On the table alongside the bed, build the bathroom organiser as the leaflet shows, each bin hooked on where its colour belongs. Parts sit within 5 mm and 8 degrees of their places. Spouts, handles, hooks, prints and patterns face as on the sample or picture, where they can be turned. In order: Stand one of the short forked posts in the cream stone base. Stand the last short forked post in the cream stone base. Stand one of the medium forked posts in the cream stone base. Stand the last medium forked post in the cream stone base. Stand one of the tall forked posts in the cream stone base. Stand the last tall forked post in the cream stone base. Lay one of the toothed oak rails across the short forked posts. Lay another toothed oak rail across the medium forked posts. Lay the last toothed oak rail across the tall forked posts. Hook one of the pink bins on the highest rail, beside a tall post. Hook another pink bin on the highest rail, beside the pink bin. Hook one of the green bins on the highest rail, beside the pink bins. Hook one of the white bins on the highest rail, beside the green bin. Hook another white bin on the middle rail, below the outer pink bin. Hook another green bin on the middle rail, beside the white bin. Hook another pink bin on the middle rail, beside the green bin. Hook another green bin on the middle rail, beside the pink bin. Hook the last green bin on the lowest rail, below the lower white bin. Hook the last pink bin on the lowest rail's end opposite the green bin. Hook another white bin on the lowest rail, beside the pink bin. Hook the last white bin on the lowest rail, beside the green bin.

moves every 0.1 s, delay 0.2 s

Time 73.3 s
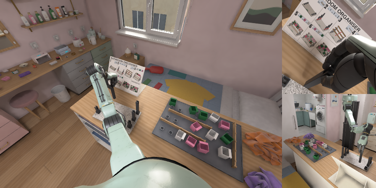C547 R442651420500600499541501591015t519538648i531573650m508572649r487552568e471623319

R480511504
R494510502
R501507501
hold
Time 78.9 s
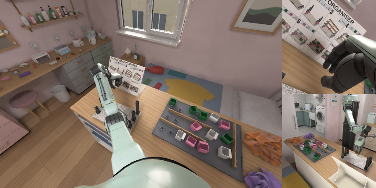C547 R456654422501600499554501584017t520538648i531575650m508574649r487548579e475624321

R554505492499511498500t500501500m500499500r500500501
R555505490499510498500t500506498i500497499m500497498r500500498
R554504489499510498500t500499500i500499500m500501500r500501500
R553504488499510499500r500500501
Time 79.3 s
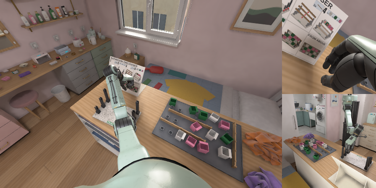C547 R480656419503600498566500575014t520540648i531574650m508572650r487548580e485631319

R552504487499510499500
R553506486498511498500
R552505486498510498500
R551505484499510499500
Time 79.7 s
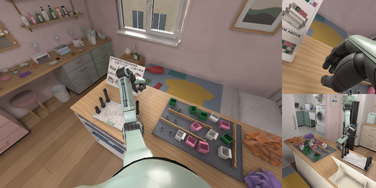C547 R503658413503600496577500564015t520539648i530573650m508573650r487548580e495636316

R552504484499510499500
R552505482499510498500
R551505482499510498500
R550506481499510499500
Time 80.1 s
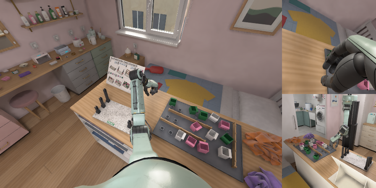C547 R526660406504600494586500551015t520539648i530573650m508574650r487548580e504640313

R550505480498510499500
R549505479498510499500
R549506478499510499500
R549506476499511498500
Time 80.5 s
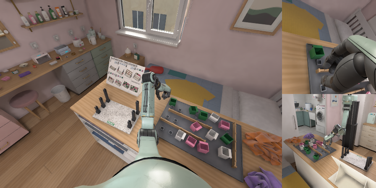C547 R549662397504600491593500537015t520539648i530573650m508574650r487548580e513643310

R548505476499511498500
R547505475499510499500
R547506474498510499500
R547506474498510499500
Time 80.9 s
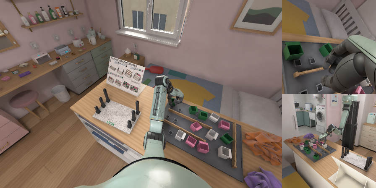C547 R570665386503599490598499522015t520539648i530573650m508574650r487548580e522645306

R547506473499510499500
R546506472499510499500
R545506471498510499500
R544506470498510499500
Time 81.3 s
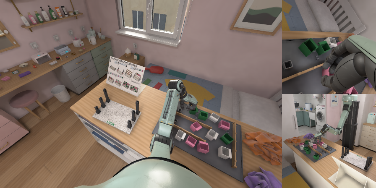C547 R591668374502599487600499507015t520539648i530573650m508574650r487548580e530646303

R544506470499511499500
R544506469499511499500
R544506468498510499500
R543507467498510499500
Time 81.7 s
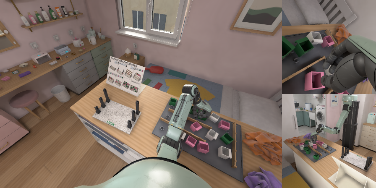C547 R611671361500599485600498490015t520539648i530573650m508574650r487548580e539646299

R541508466499511499500
R540508465499511499500
R540507465499511500500
R540508464499510500500
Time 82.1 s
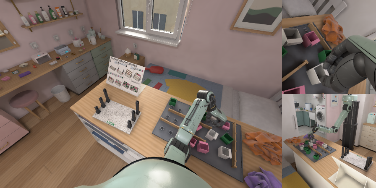C547 R629674346498599483597498474015t520539648i530573650m508574650r487548580e548644296

R540509464498510499500
R539510463498511499500
R537511463499511500500
R535514463499511500500
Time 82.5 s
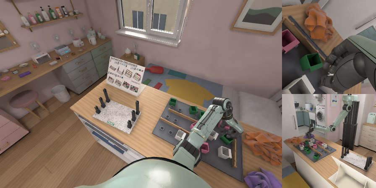C547 R647678330495598481591497459015t520539648i530573650m508574650r487548580e558641292

R532517465499510499500
R522521476499506499500
R511522488499503499500
R503514496
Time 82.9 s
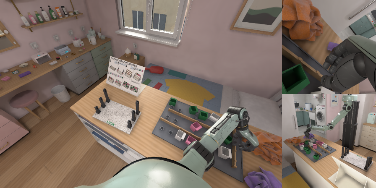C547 R662685314491598481584497445015t520539648i530573650m508574650r487548580e568636288

hold
hold
R500500500500500500500
R500500500
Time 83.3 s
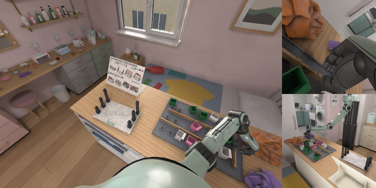C547 R664690312491598480583496444015t520539648i530573650m508574650r487548580e570635287

R500501501
R501509501
R503517500500499500500
R503520499
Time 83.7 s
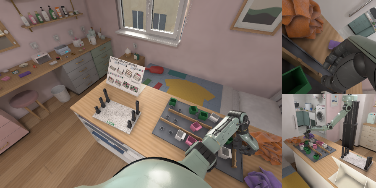C547 R664691312491598480583496444015t520539648i530573650m508574650r487548580e570635288

R501518499t500501500m500498500
R500514500501500500500t500504500i500496500m500495500
R500510500m500495500
R500505500t500504500i500496500m500495500
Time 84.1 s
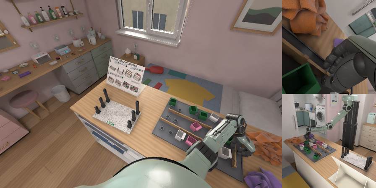C547 R664699312491598480583497445014t520540648i530573650m508573650r487548580e571634288

Rt500504500i500496500m500495500
Rt500499500i500496500m500500499
Ri500496500m500501499
Ri500495500
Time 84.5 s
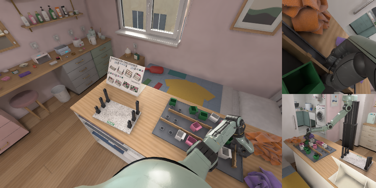C547 R665701312491598481583497445006t520543649i531568650m508568651r487548580e572634288

Rt500507498i500499499m500496499r500500499
Rt501517495i499496497m499492497r500500497
R500495500t503526491i498492496m499488495r500500496e500495500
R500486500t503525491i497489496r500500496e500486500
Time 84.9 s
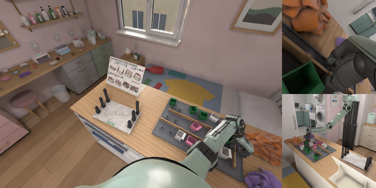C547 R665701312491598481583497445005t519543648i531566650m508567649r487548580e572634288

R500478500t503523491r500500496e500480500
R499475500i497488495m499489495r500500497e500479500
R499475500r500500497e499480500
R500479500r500501497e500480500
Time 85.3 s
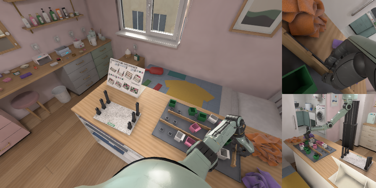C547 R665700312491598481583497445002t520545648i530567650m508567649r487548574e571635288

R500485500e501479500
Rt502522491r500501497e501487501
hold
Rr500501497
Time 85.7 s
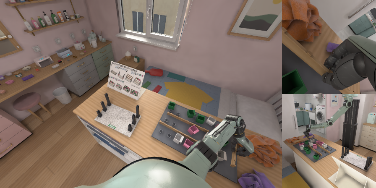C547 R664701312491598481583497445002t520545648i530567650m508566649r487549571e571635288

hold
hold
R494486498r499502499
R487473496
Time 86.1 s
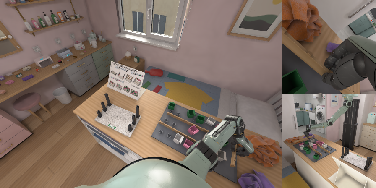C547 R664701312491598481583497445002t520545648i530567650m508566649r487550568e571634288

R478466501500498500500
R472463510500496500500
R468466521500494500500
R466473530499492501500
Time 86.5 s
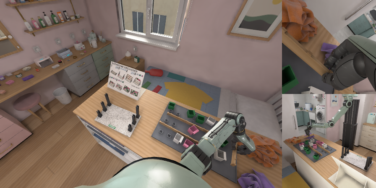C547 R658689313492598481584497446002t520545648i530567650m508566649r486552567e566640286

R465480536499490501500
R463484539500490501500
R462487539500490501500
R462488539500489500500
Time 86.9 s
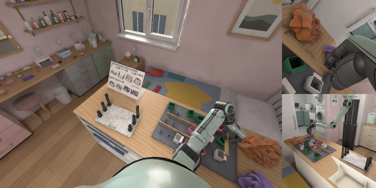C547 R643678326495598480591496458002t520545648i530567650m508566649r486552567e557644288

R461490538501489500500
R459491536501489501500
R458491535500489501500
R457492534500489500500
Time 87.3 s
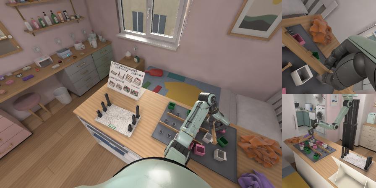C547 R626673343498598480596496473002t520545648i530567650m508566649r486552567e548646293

R456493532501489500500
R455493531501489501500t501522492m499489495
R454494529500489501500
R453494527500488501500
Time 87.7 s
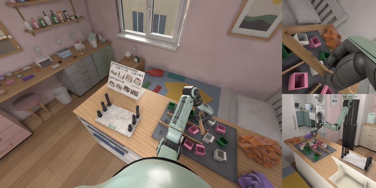C547 R607670357502598480599496490002t520545648i530567650m508566649r486552567e539647297

R452494525501488501500
R451494523501489501500
R450495521501489500500
R449496519501488500500
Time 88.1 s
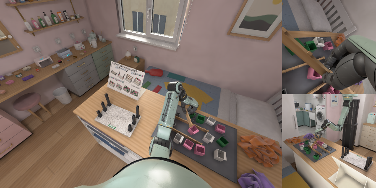C547 R586667369505598481600496508002t520545648i530567650m508566649r486552567e529648300

R448496517500488501500
R448495515500488501500
R447496513500488501500
R446497511501488501500
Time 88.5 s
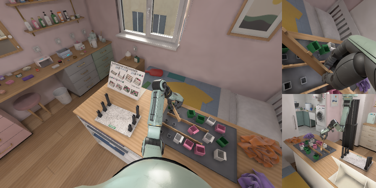C547 R563665378509598482597496526002t520545648i530567650m508566649r486552567e519650300

R446496509501488501500
R446497506500488501500
R446497503500488501500
R446498501500488501500
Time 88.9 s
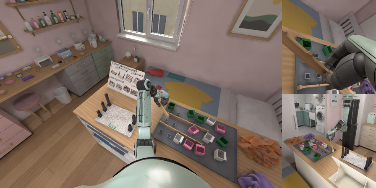C547 R539663382512598485590496543002t520545648i530567650m508566649r486552567e510651300

R445498499501488501500
R445499497501488501500
R446499494500488501500
R446500492500488501500
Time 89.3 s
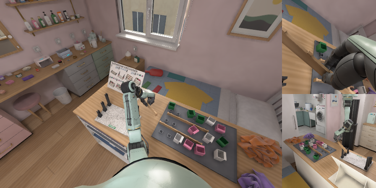C547 R515663383514598488580496559002t520545648i530567650m508566649r486552567e500652297

R447502490500488501500
R447503487500487501500
R448505485500487501500
R450509483500488501500
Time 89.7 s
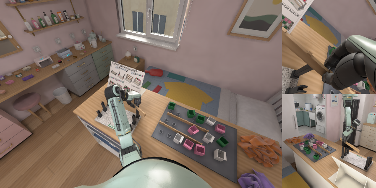C547 R491663379516598491568496573002t520545648i530567650m508566649r486552567e492653292

R454516482500489501500t500521491i499488495m499489494
R459525482500489501500
R470535486500492501500
R485542493500496501500
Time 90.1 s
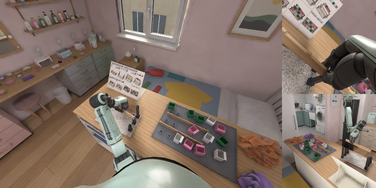C547 R470669371517598494553496585002t519545648i530566649m508566649r486552567e486656285

R495536498
R500524499
R501512500
hold
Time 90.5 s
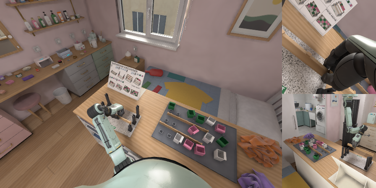C547 R463684368518598495548496588002t519545648i531566649m508566649r486552567e488659277

hold
R500500500
R500502500500498501500
R501505499501496501500
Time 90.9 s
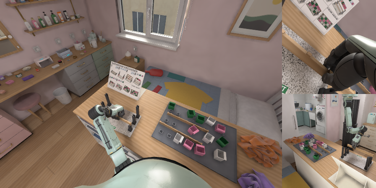C547 R463686368517598495548496587002t519545648i531566649m508566649r486552567e488660276

R501506499501496500500
R500506499501496500500
R500507499
R501507499
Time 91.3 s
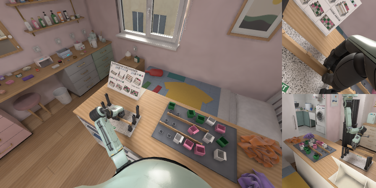C547 R463689368517599497544496590002t519545648i531566649m508566649r486552567e490661274

R500506500
R500504500
R500504500
R500505500
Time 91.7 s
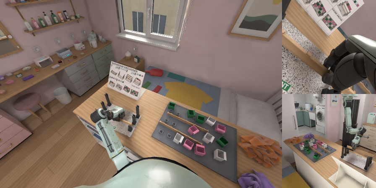C547 R463692368517599497542495590002t519545648i531566649m508566649r486552567e491661272

R500506500
R500506500
R500505500
R500505500
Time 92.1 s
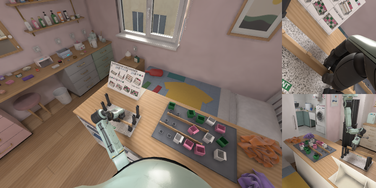C547 R463694368517599497542495590002t519545648i531566649m508566649r486552567e491661272

hold
hold
hold
R500505499
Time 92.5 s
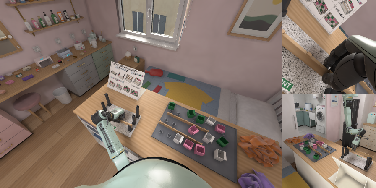C547 R463696368517599497542495590002t519545648i531566649m508566649r486552567e492662271

R500510499t501522493
R500511500
R500509500
R500504500
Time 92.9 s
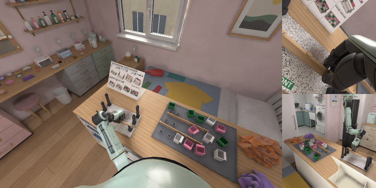C547 R463699368517599497542495590002t519544648i531566649m508566649r486552567e492662271

hold
R500501500
hold
hold
